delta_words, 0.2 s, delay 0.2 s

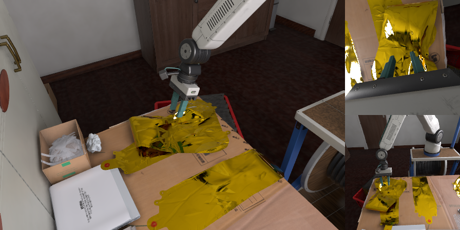R -25 583 700, -32 93 -17, -49 -1 87, 40. Camera 688, -4 65 76, 100 7 0

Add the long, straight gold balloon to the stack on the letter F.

R right 40 down 7 near 86 tipright 1
